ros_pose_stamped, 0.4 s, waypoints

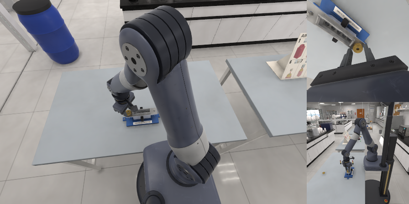R 357 243 98, 0 -1 -100, -81 58 0, 37. Base. Head -7 58. Camera 9 146 735, 52 -6 -85, -12 -99 0
pose: {position: {x: 0.3568, y: 0.2434, z: 0.0981}, orientation: {x: 0.458, y: -0.889, z: 0.003, w: 0.003}}
gripper: {position: 0.0366}
base: {forward: 0.0000, left: 0.0000, turn_left: 0.000}
head: {pan: -0.121, tilt: 1.018}

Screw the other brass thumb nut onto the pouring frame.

pose: {position: {x: 0.3728, y: 0.2414, z: 0.1171}, orientation: {x: 0.518, y: -0.856, z: 0.002, w: -0.002}}
gripper: {position: 0.0536}
base: {forward: 0.0005, left: 0.0002, turn_left: -0.001}
head: {pan: -0.121, tilt: 1.017}
